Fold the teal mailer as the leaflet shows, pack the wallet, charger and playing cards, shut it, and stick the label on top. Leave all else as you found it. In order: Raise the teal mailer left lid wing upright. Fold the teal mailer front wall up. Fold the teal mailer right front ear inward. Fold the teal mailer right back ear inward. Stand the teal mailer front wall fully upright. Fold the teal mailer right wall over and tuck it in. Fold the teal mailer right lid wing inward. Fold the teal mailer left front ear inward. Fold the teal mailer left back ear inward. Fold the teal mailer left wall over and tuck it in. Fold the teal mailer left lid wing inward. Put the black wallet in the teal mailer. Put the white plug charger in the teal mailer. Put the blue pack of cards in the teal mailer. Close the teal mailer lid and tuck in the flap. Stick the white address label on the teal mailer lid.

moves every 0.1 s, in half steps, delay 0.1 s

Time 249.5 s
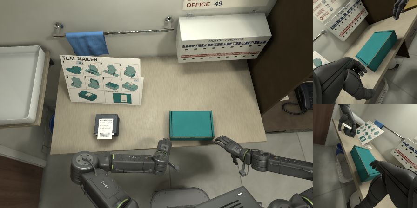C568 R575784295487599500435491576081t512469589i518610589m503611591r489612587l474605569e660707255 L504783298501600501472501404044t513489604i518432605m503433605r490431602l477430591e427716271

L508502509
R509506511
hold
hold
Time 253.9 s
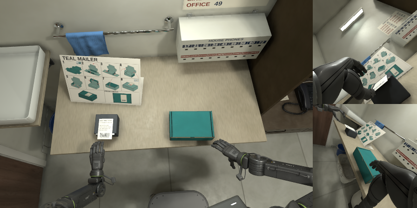C568 R576785296487599500435491576081t512469589i518610589m503611591r489612587l474605569e658707254 L427786308499553585501585447042t513488604i518434605m503434605r490433602l477432591e409716232

L503544539t501489499i500505500m500502500r500506500e520550522
L504546548500496500500t500499500m500501500r500501500l500501500e525554523
L502536551t500498500i500503500m500504500r500503500l500503500e522546524
L502524551t501490498i500507499m500505499l500504500
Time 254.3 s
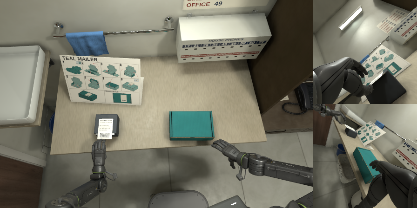C568 R576785296487599500435491576081t512469589i518610589m503611591r489612587l474605569e658707254 L428792315498553585501585447028t513480604i518440605m503439605r490439602l477437592e412724235

L500512550t503472490i500516496m501508498
L500504544t500499500i500501500m500501500
L500500531t500494498i500504499m500504499
Lt498517505i500493502m500498501
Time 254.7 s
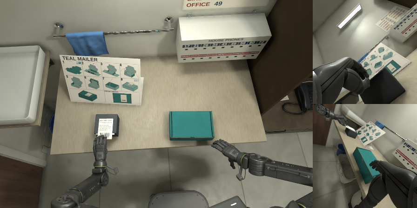C568 R576784295487599500435491575081t512469589i518610589m503611591r489612587l474605569e658707254 L428793320498553585502585447006t514466600i518449604m503446604r490443602l477441592e414726238

Lt498517505
Lt497519505
Lt499507502
Lt500498500
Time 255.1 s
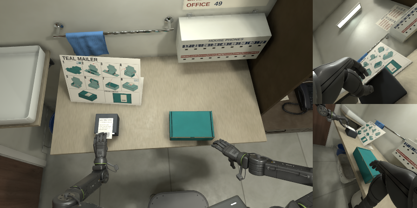C568 R576785297487599499435492576081t512469589i518610589m503611591r489612587l474605569e658707254 L428794324498553585502585447027t512483605i518444605m504443605r490443602l477441592e414727239

Lt501495499
hold
L500498497
L498498496
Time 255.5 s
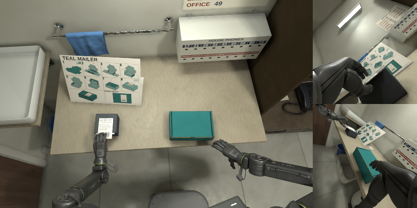C568 R576785296487599500435491576081t512469589i518610589m503611591r489612587l474605569e658707254 L428794323497553585502585447023t513478604i518444605m504443605r490443602l477441592e414727239

L500498494
hold
hold
hold
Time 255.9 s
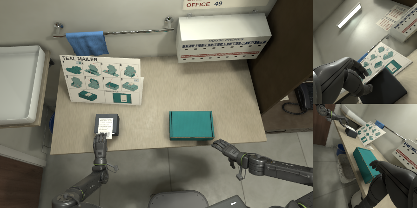C568 R576785296487599500435491576081t512469589i518610589m503611591r489612587l474605569e658707254 L428794322497553585502585447022t513478604i518444605m504443605r490443602l477441592e414727238

hold
hold
L498498506500502500500
L494498510500504500500
L494498510
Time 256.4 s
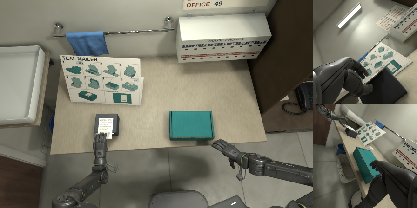C568 R576785296487599500435491576081t512469589i518610589m503611591r489612587l474605569e658707254 L427794323498553585501585447022t513478604i518444605m504443605r490443602l477441592e414727239

hold
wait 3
L501500498
Lt500498500i500502500m500502500r500503500l500503500
Lt500496500i500504500m500504500r500505500l500505500
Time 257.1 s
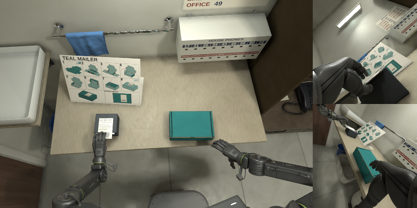C568 R576785296487599500435491576081t512469589i518610589m503611591r489612587l474605569e658707254 L427794324499553585501585447022t513478604i518444605m504444605r490443602l477441592e414727239

Lt500496500i500504500m500505500r500505500l500505500
Lt500496500i500505500m500505500r500505500l500506500
Lt500496500i500505500m500505500r500505500l500506500
Lt500496500i500505500m500505500r500505500l500506500
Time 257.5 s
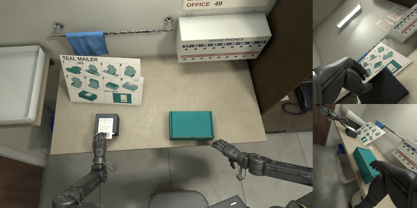C568 R576785296487599500435491576081t512469589i518610589m503611591r489612587l474605569e658707254 L427794324499553585501585447012t513473604i518449605m504449605r490449602l477448592e414727239

Lt500496500i500505500m500505500r500505500l500507499
Lt500496500i500505500m500505500r500505500
Lt500496500i500505500m500505500r500505500
Lt500495500i500503500m500501500
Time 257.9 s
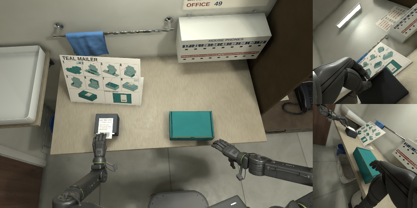C568 R576785296487599500435491576081t512469589i518610589m503611591r489612587l474605569e658707254 L427794324499553585501585447003t513470605i518455606m504455606r490456603l476456591e414727239

Lt500497499m500501499r500503500l501502500
Lt500493497i499504498m500503498r500502499l501504500
Li499505497
Li500505498r500502499
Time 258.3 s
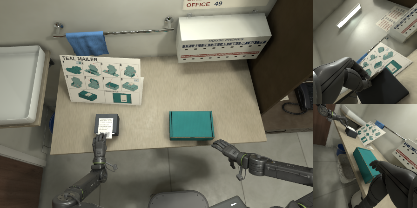C568 R576785296487599500435491576081t512469589i518610589m503611591r489612587l474605569e658707254 L427794324499553585501585447001t513468604i517455606m503455605r490457603l477458591e414727239

L500496497
L501478493t501495499
L502458486
L502442476
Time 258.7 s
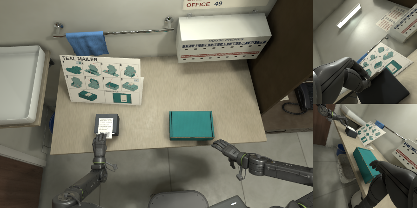C568 R576785296487599500435491576081t512469589i518610589m503611591r489612587l474605569e658707254 L427793324499553585501585447000t513468604i518457605m503456605r489457603l477460591e413725238

L501434467
L500432463
L500434463
L500434463
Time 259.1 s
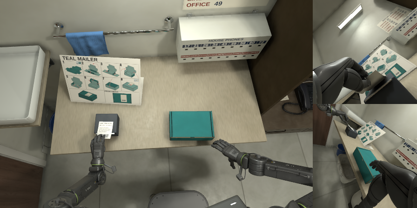C568 R576785296487599500435491576081t512469589i518610589m503611591r489612587l474605569e658707254 L427783319499554584501584446000t513467604i518457605m503456605r490459602l477460591e409717232

L502438463
L503454471
hold
hold
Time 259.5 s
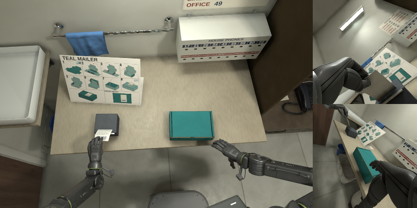C568 R576785296487599500435491576081t512469589i518610589m503611591r489612587l474605569e658707254 L427775314499553584501584447000t513467604i518457605m503456605r490459602l477460591e407711227

hold
hold
hold
hold
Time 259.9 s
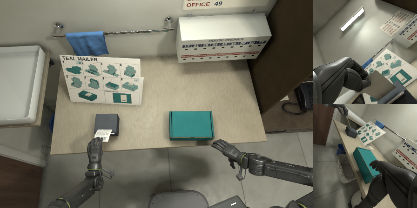C568 R576785296487599500435491576081t512469589i518610589m503611591r489612587l474605569e658707254 L427774314499553585501585447000t513467604i518457605m503456605r490459602l477460591e407710227

L500498500
L500500503
hold
hold
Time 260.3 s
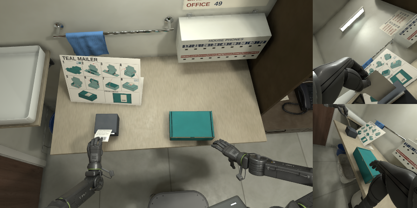C568 R576785296487599500435491576081t512469589i518610589m503611591r489612587l474605569e658707254 L427774314499553585501585447000t513467604i518457605m503456605r490459602l477460591e407711227

hold
hold
R500496537493492489500 L543498505
R502492575488484477500 L586498512503500500500
R501486611483476467500 L624500520
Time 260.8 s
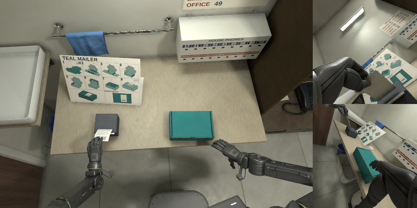C568 R576785298489599498434494575081t512469589i518610589m503611591r489612587l474605569e657707258 L429774315499553585501585447000t513467604i518457605m503456605r490459602l477460591e407712228

R502484625480472462500 L638500525e520548551
R503480630478470461500e418442629 L643500523
R503480628478470461500e407444623 L644498521503502500500
R503478628480470462500 L645498520e540572549
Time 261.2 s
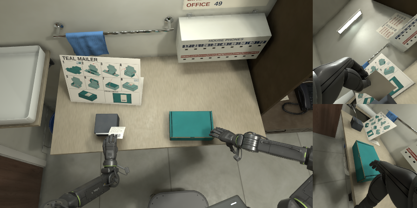C568 R577783317510599487425515564081t512469589i518610589m503611591r489612587l474605569e646699277 L450774319499552585501585448000t513467604i518457605m503456605r490459602l477460591e411720236

R501480626480472462500 L645498520504502501500e549590535
R501480626480472462500 L645500520e557602522
R499482619481472463500 L645500520e568610515
R498486587485478474500 L644500521e580612510
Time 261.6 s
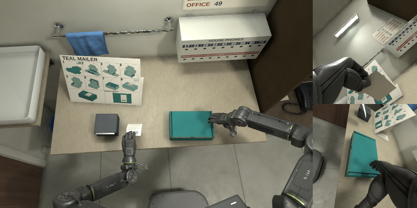C568 R579780339534591479422540547081t512469589i518610589m503611591r489612587l474605569e629696292 L475774323499551586500586449000t513467604i518457605m503456605r490459602l477460591e419734241

R496490549 L642498520503500500500e589606515
L642498520e599602515
L644498519e606590523
L645498520503502500500e615584521
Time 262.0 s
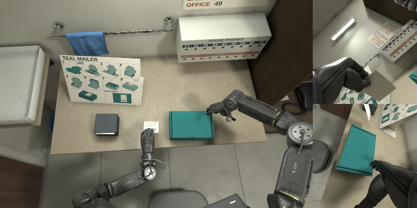C568 R578779345541588477422547541081t512469589i518610589m503611591r489612587l474605569e622697296 L494775326499550587500587450000t513467604i518457605m503456605r490459602l477460591e433750243

R501500498 L644498521503502500500e621576521
L644498521e626564524
L644498521503502500500e628550531
L644498521e630536538
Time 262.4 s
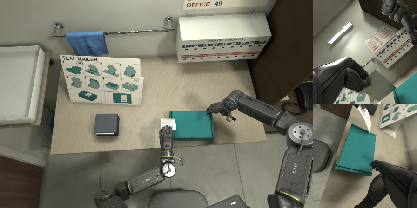C568 R579779345541588478422547541081t512469589i518610589m503611591r489612587l474605569e622697296 L516775330499549587500587451000t513467604i518457605m503456605r490459602l477460591e452761247

L644498521503502500500e630526541
L644498521e633516541
L636498518503502500500m500501500e628506537
L602498512
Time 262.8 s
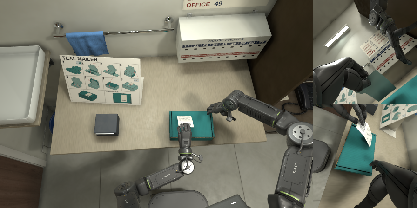C568 R579779345541588478422547541081t512469589i518610589m503611591r489612587l474605569e622697296 L538775334499548588500588452000t513467604i518457605m503456605r490459602l477460591e472764253

L559498505
hold
hold
hold
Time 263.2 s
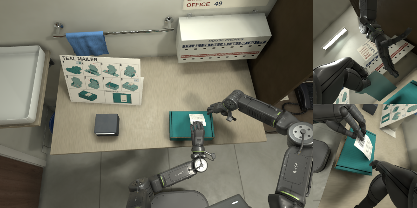C568 R579779345541588478422547541081t512469589i518610589m503611591r489612587l474605569e622697296 L548775335500547588500588453000t513467604i518457605m503456605r490459602l477460591e479764254

L498498499
hold
hold
R500498497
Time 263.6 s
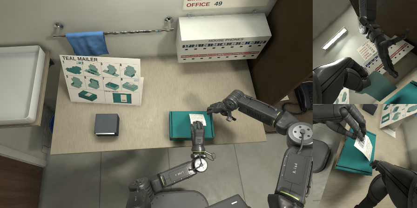C568 R579779345541588478422547541081t512469589i518610589m503611591r489612587l474605569e622697296 L548775335500547588500588453000t513467604i518457605m503456605r490459602l477460591e479764254

L496498499
hold
R500496497
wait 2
L498512506500494500500
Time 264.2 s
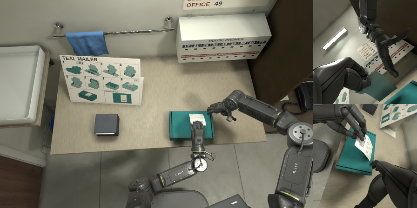C568 R579779345541588478422547541081t512469589i518610589m503611591r489612587l474605569e622697296 L548775335500547588500588453000t513467604i518457605m503456605r490459602l477460591e478764254

L497524510500488500500e532504493
L498536506503488500500e540510484
R494500498 L498542493507492501500e534510479
R471506494 L500544482511496499500
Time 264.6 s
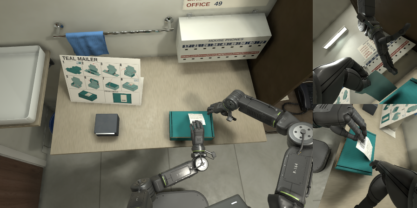C568 R579779345541588478422547541081t512469589i518610589m503611591r489612587l474605569e622697296 L547778337496547588502589454000t513467604i518457605m503456605r490459602l477460591e483765253

R444512492 L498544475516498500500e522508480
R421518491 L498546475516500500500e526508478
R413522492 L498546477516500500500e529508475
R418530489 L497532485e524506481
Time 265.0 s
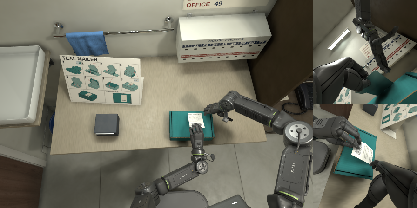C568 R570781344541588477422547541081t512469589i518610589m503611591r489612587l474605569e616698298 L547786333495539592502592461000t513467604i518457605m503456605r490459602l477460591e487766249

R432540487 L499520489
R455544488
R475540492
R488528495
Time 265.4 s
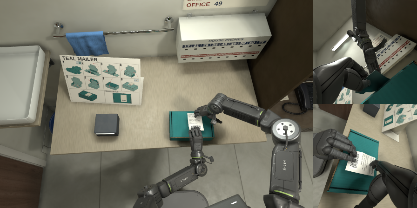C568 R562787343542588477422547541081t512469589i518610589m503611591r489612587l474605569e610702301 L547788332495536593502593464000t513467604i518457605m503456605r490459602l477460591e489767248

hold
hold
hold
Lt501495498
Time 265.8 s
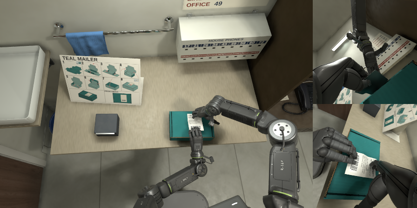C568 R560789343540589479421545542081t512469589i518610589m503609590r489612587l474605569e610703301 L547788332495536593502593464000t513467604i518457605m503456605r490459602l477460591e489767248

R503508497498500496500m501503500
Rm501504500
Rm501505500
Lt501496499
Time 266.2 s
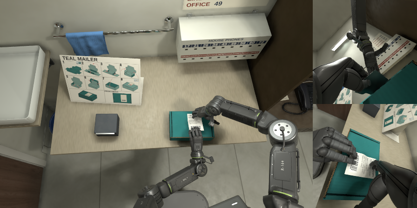C568 R560789343540589479421545542081t512469589i518610589m504608591r489612587l474605569e610703300 L547788332495536593502593464000t513467604i518457605m503456605r490459602l477460591e489767248

Rm500506500 Lt500499500i500501500
Lt500501500i500499500m500499500r500499500
Rm500507499 L498498499t500501500i500498500m500498500r500498500l500498500
Lt500502500i500497500m500497500r500497500l500497500
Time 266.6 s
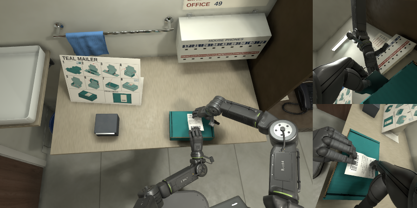C568 R561789343539590480421544542081t512469589i518610589m504609592r489612587l474605569e610703300 L547788332495536593502593464000t513468604i518457605m503456605r490458602l477460591e489767248

Lt500502500i500497500m500497500r500497500l500497500
Rm500507498 Lt500506500i500493500m500493500r500493500l500493500
Rm500508498 Lt500511500i500489500m500490500r500488500l499485500
Rm500508497 Lt500512499r500489500
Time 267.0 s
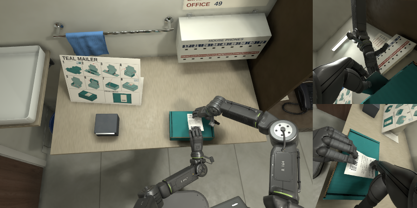C568 R561789343539590480421544542081t512469589i518610589m504609592r489612587l474605569e610703300 L547788332495536593502593464010t513473604i518451605m503450605r490452602l477453591e489767248

Lt500510499
Rm500509497 Ll500496500
hold
Rm499509496 L498500496t501500500
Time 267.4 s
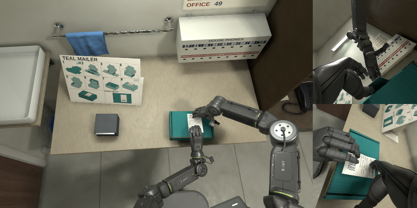C568 R561789343539590480421544542081t512469589i518610589m504609592r489612587l474605569e610703300 L547788332495536593502593464029t513485604i518444605m503444605r490443602l476442591e489767248

L499500486t500499500e500506484
Rm499510496 L499500473t500497500e500510469
Rm499510496 L500500463t500497500e495514462
L499498452t500496500e491514461
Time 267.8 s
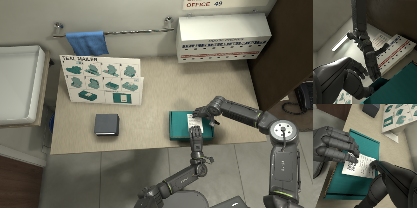C568 R560789343539590480421544542081t512469589i518610589m505610591r489612587l474605569e610703300 L547789331495536593502593464027t513484604i518444605m503444605r490443602l476441591e489768245

Rm496509496 L499496439e485514456
L497494438t500497500e486514452
Rm498504499 L497496453t500497500e489510460
Rm498501500 L498498472
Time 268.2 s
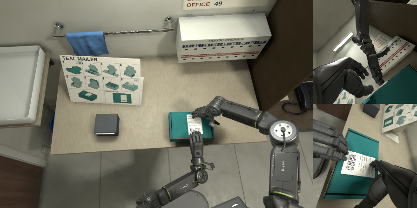C568 R561789343539590480421544542081t512469589i518610589m503617588r489612587l474605569e610703300 L547788322495537593502593463024t513480604i518444605m503444605r490443602l476441591e486770238

Rm498500501
Rm498499502
Rm498498502 L498500499
Rm498498503
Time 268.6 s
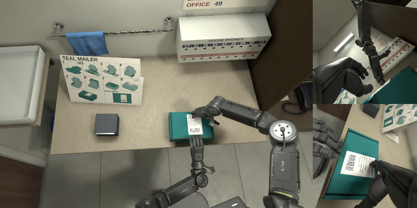C568 R560789343539590480421544542081t512469589i518610589m503615588r489612587l474605569e610703300 L547788319495536593502593464022t513478604i518444605m503444605r490443602l476441591e486770236

R503508497m498497503 L494500500497502500500
Rm498496504 L476496506483512504500
Rm499495504 L453494513464522509500
Rm499495505 L433488517448532512500
Rm499494505 L424484519443536512500
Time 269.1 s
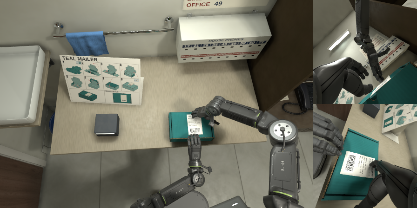C568 R560789343539590480421544542081t512469589i518610589m503614588r489612587l474605569e610703300 L542788321500550587496587450022t513478604i518444605m503444605r490443602l476441591e477771234

Rm499493505 L425482521442540514500e378478499
Rm499493505 L431484523443540512500e379464532
Rm499493506 L443490528440542512500
Rm499492506 L456500534440542512500
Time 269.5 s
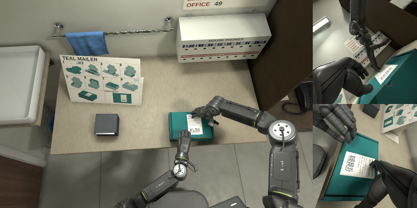C568 R560789343539590480421544542081t512469589i518610589m503613589r489612587l474605569e610703301 L530787325513577563476564427022t513478604i518444605m503444605r490443602l476441591e458766236

Rm500492506 L464508537439542514500
R504508495m500491506 L468514538440538512500
R484508494495498493500 L474526531451528511500
R467508493m500491506 L480536520468518507500
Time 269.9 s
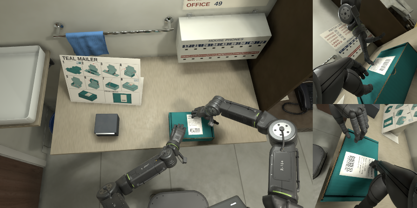C568 R558789344539590480421544542081t512469589i518610589m501609591r489612587l474605569e609703301 L526790330516592535457539418022t513478604i518444605m503444605r490443602l476441591e446755253

R489508491 L489532509482510503500
R525508489e503502500
R558508481m503501501e535496490
R573510472m503501501e550492484 Lt498502501
